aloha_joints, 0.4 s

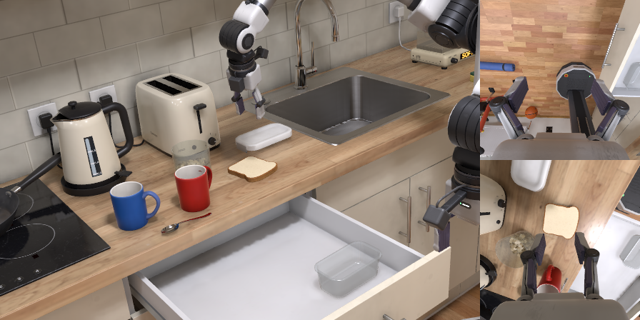R joints 142 40 90 -52 -64 -16, 492 -552 184, -20 -18 -96, -39 92 -9, 48. L joints 126 0 67 0 -59 0, 680 247 207, 0 0 -100, 0 -100 0, 96. Torso joints 763. Camera 1349 689 767, -49 -76 -43, -81 58 -10
[2.205, 0.001, 1.175, -0.003, -1.025, 0.001, 1.00, 2.480, 0.705, 1.576, -0.913, -1.113, -0.272, 0.50, 0.763]

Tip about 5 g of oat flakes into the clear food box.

[2.204, -0.001, 1.174, -0.001, -1.026, 0.001, 1.00, 2.283, 0.577, 1.347, -0.887, -1.167, -0.580, 0.42, 0.763]
